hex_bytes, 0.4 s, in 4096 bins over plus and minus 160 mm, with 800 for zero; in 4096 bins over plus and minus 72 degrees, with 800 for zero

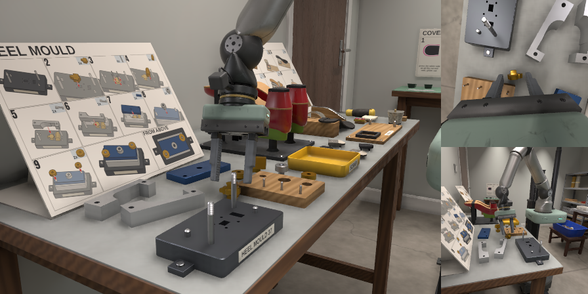R 17 220 680, -9 94 -34, -95 3 32, 48. Camera 1060, 0 24 97, 100 1 0

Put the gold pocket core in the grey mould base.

7D08038CD807800801914
